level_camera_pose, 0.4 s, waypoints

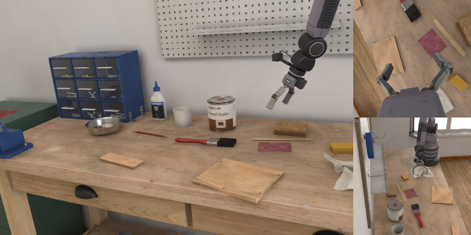R 269 309 1003, -42 88 22, 65 12 75, 92. Camera 477, -3 30 95, 100 9 0
R567577501458588522565512575092

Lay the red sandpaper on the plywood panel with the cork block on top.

R570605518438576516528502596092
